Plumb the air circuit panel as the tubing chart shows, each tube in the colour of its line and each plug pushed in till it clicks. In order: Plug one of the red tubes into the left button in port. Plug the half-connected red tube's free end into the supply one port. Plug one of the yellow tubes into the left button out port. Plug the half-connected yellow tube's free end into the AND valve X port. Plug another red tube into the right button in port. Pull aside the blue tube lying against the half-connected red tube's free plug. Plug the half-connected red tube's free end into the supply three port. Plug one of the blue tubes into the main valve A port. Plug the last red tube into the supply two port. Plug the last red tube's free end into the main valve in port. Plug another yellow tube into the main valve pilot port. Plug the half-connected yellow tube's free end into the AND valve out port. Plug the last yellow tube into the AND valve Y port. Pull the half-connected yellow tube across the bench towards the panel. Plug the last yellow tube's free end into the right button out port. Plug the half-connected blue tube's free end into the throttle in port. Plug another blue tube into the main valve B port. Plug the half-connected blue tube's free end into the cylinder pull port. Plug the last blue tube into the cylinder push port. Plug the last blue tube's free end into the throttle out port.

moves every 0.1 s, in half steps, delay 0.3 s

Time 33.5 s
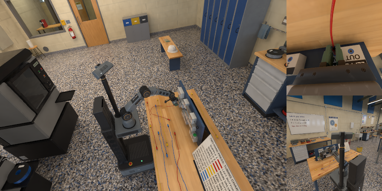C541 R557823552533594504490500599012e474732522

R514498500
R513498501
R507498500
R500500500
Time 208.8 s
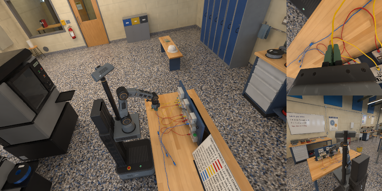C541 R496797508501600501541499591003e429699486

R509574453
R510570457
R508564461
R506550469
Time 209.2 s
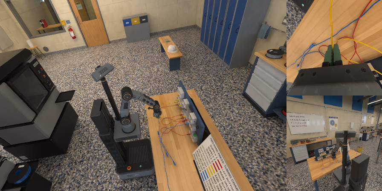C541 R498812498501600500541499591003e437701486

R504534481498500501517
R502516492
hold
R500500500
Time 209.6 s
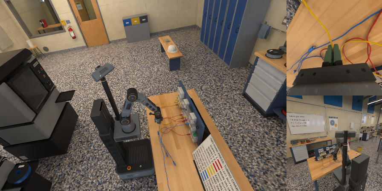C541 R499824490501600500541499591003e448705485

hold
hold
hold
hold
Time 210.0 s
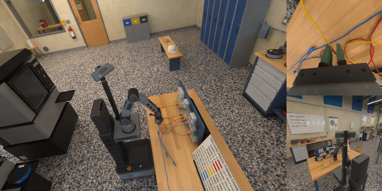C541 R500826489500600500541500591020e450706485

hold
hold
R500496500
R499482503499494496500
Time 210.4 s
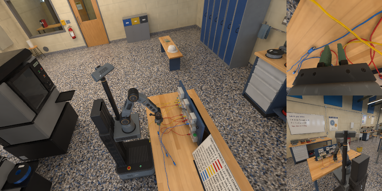C541 R499826489500600500541500591020e450706485

R497466507498488494500
R494458509497484492500
R496460508497484492500
R497468507499488496500
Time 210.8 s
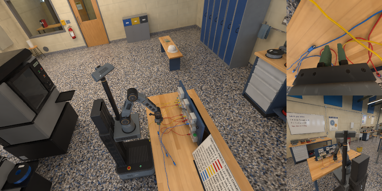C541 R499823490503600499538500592020e449705485

R498478504499492498500
hold
hold
R500500500
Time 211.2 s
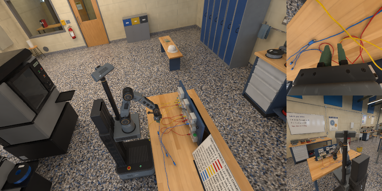C541 R499815492507600499529499596020e440702485

hold
hold
hold
hold
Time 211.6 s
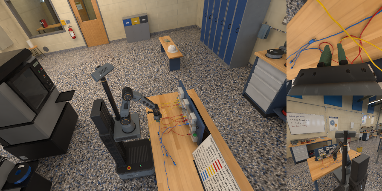C541 R499814492507600498528500596020e438702485

hold
hold
hold
hold
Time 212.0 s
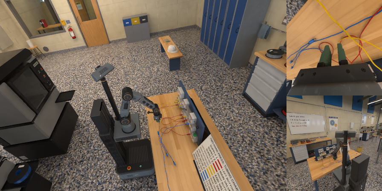C541 R499814492507600498528500596020e438702485

R486502504501490504508
R473504506503480508500
R462504508502472511500
R456504510502468513500
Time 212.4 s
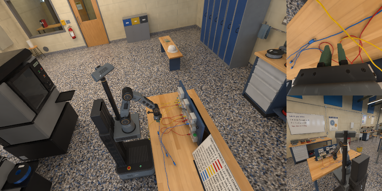C541 R498814492507600498527500596020e438702485

R455504511501466516500
R455504511501464516500
R453504509499464517500
R454504507498466516500
